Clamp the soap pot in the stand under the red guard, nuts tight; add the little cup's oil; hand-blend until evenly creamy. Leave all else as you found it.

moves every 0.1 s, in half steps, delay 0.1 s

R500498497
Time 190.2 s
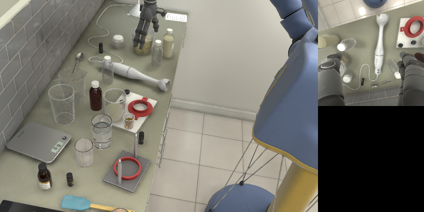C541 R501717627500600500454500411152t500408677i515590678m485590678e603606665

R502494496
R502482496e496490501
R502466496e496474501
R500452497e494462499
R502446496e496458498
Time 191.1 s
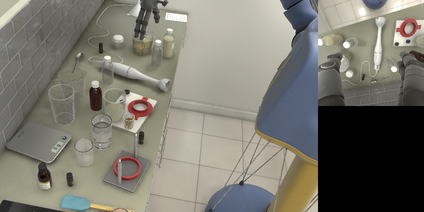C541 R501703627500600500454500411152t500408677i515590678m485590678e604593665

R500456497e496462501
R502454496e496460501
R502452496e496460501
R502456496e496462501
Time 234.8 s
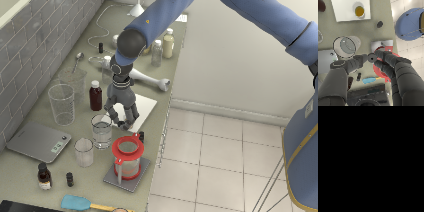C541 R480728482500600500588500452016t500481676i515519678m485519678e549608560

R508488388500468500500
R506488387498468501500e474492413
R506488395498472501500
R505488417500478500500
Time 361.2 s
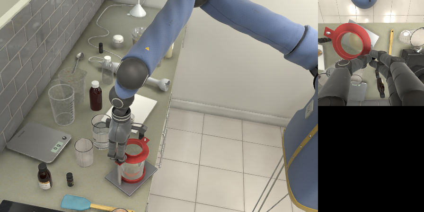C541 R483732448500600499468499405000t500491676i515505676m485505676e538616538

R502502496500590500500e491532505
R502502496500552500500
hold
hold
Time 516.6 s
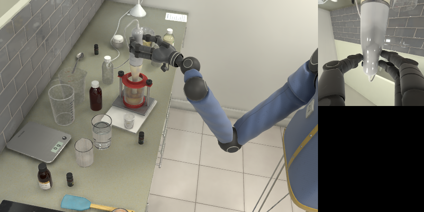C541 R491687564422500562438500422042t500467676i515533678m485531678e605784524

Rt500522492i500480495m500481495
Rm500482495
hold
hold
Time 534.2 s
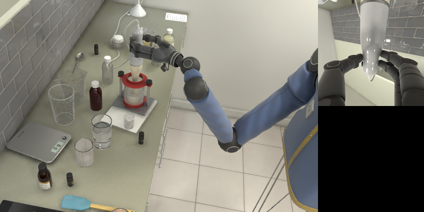C541 R491687564422500563437500422040t500469676i515532678m485530678e605784524

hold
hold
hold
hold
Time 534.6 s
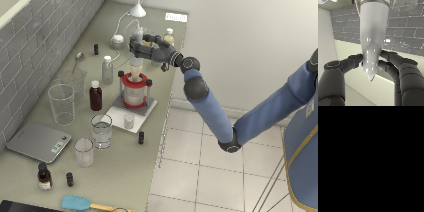C541 R491687564422500563437500422040t500469676i515532678m485530678e605784524

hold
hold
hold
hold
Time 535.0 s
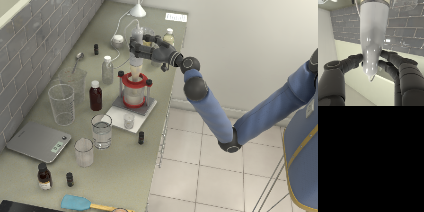C541 R491687564422500563437500422040t500469676i515532678m485530678e605784524

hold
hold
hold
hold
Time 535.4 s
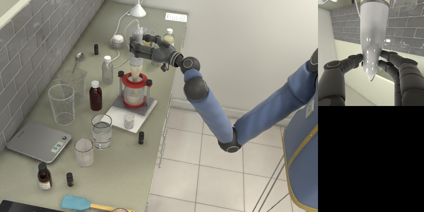C541 R491687564422500563437500422040t500469676i515532678m485530678e605784524

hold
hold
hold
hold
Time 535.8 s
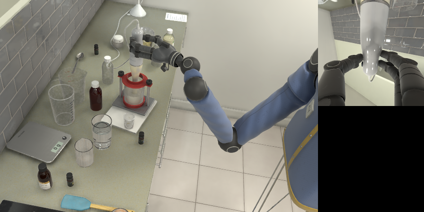C541 R491687564422500563437500422040t500469676i515532678m485530678e605784524

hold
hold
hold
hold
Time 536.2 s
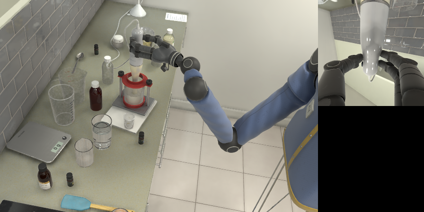C541 R491687564422500563437500422040t500469676i515532678m485530678e605784524

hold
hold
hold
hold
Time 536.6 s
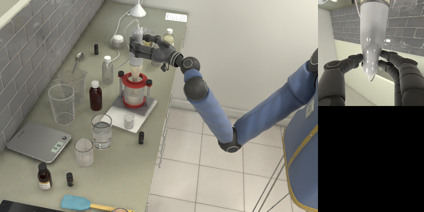C541 R491687564422500563437500422040t500469676i515532678m485530678e605784524

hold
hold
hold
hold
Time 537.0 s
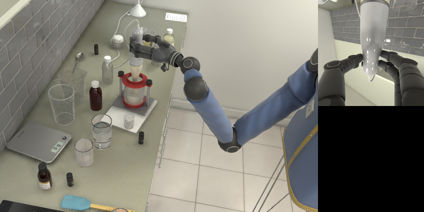C541 R491687564422500563437500422040t500469676i515532678m485530678e605784524

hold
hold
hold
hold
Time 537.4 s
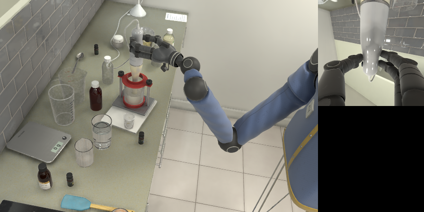C541 R491687564422500563437500422040t500469676i515532678m485530678e605784524

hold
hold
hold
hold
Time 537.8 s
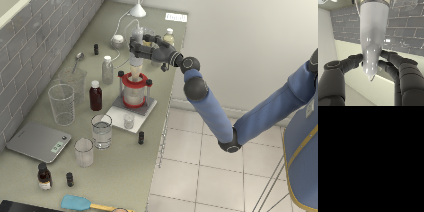C541 R491687564422500563437500422040t500469676i515532678m485530678e605784524

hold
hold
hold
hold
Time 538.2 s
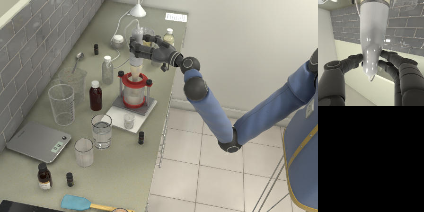C541 R491687564422500563437500422040t500469676i515532678m485530678e605784524

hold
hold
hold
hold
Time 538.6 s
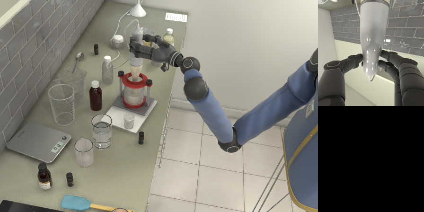C541 R491687564422500563437500422040t500469676i515532678m485530678e605784524

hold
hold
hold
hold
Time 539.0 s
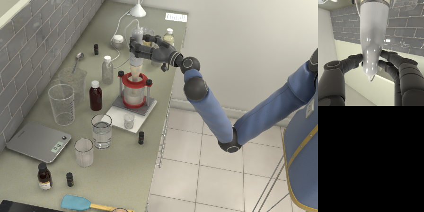C541 R491687564422500563438500422040t500469676i515532678m485530678e605784524

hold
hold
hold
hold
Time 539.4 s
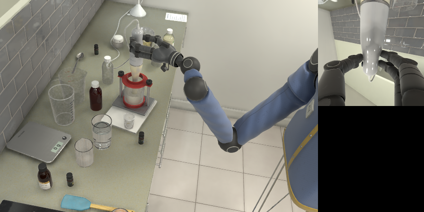C541 R491687564422500563437500422040t500469676i515532678m485530678e605784524

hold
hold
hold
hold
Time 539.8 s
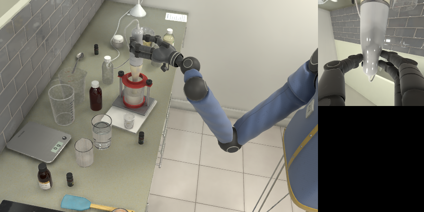C541 R491687564422500562438500422040t500469676i515532678m485530678e605784524

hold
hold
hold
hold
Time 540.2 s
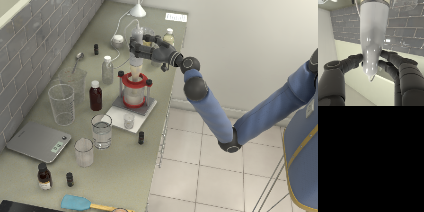C541 R491687564422500562438500422040t500469676i515532678m485530678e605784524

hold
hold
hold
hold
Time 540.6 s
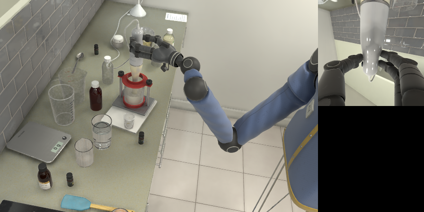C541 R491687564422500562438500422040t500469676i515532678m485530678e605784524

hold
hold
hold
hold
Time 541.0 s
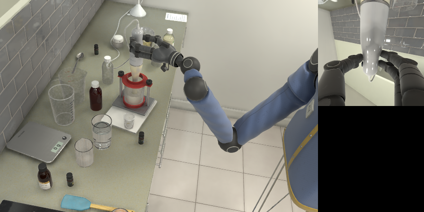C541 R491687564422500562438500422040t500469676i515532678m485530678e605784524

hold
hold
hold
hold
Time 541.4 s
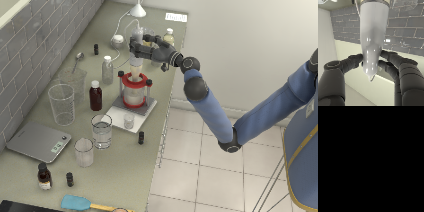C541 R491687564422500562438500422040t500469676i515532678m485530678e605784524

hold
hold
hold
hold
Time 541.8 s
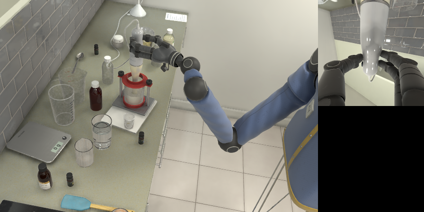C541 R491687564422500562438500422040t500469676i515532678m485530678e605784524

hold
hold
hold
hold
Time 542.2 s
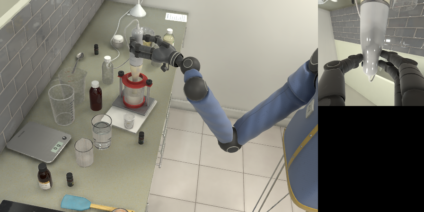C541 R491687564422500562438500422040t500469676i515532678m485530678e605784524

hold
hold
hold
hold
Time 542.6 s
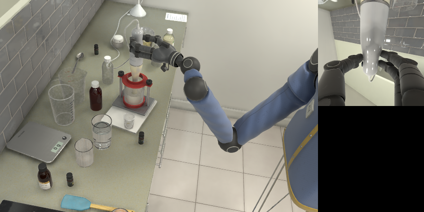C541 R491687564422500562438500422040t500469676i515532678m485530678e605784524

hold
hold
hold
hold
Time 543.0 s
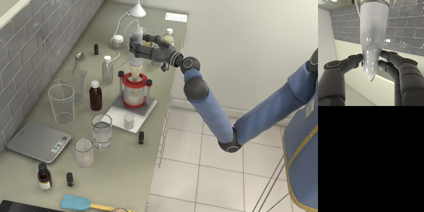C541 R491687564422500562438500422040t500469676i515532678m485530678e605784524

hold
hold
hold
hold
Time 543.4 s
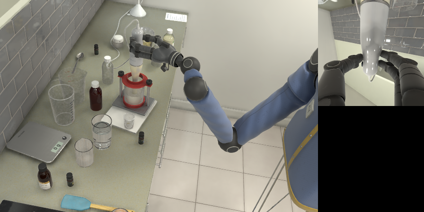C541 R491687564422500562438500422040t500469676i515532678m485530678e605784524

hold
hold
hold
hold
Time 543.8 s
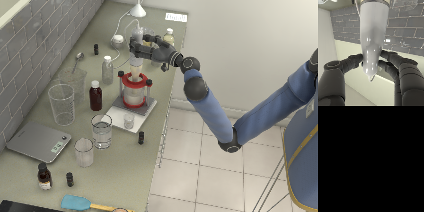C541 R491687564422500562438500422040t500469676i515532678m485530678e605784524

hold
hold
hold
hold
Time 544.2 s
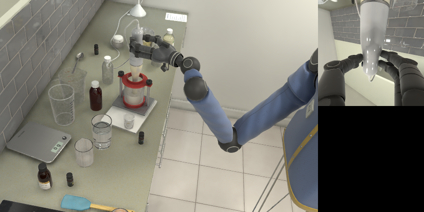C541 R491687564422500562438500422040t500469676i515532678m485530678e605784524

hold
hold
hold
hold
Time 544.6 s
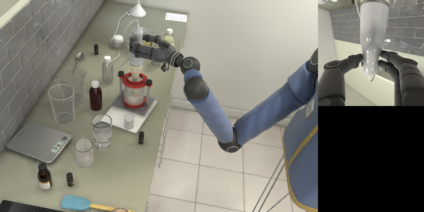C541 R491687564422500562438500422040t500469676i515532678m485530678e605784524

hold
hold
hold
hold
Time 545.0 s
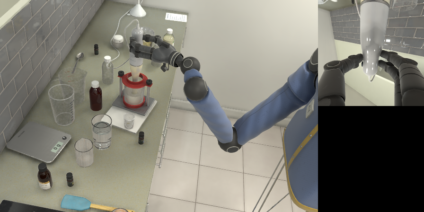C541 R491687564422500562438500422040t500469676i515532678m485530678e605784524

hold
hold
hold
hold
